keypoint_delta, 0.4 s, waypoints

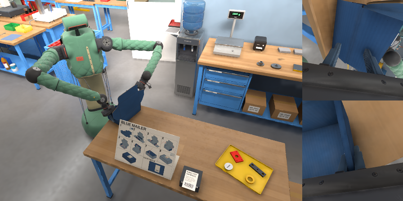R -357 1183 1136, 39 87 -31, -63 0 -78, 9. L -188 1105 1360, -52 57 -64, -36 -82 -45, 55. Base. Camera 1212, -3 65 76, 100 4 0

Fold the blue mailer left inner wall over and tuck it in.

R500500500497500496503500503 L475501469499507499511516513 B500500500
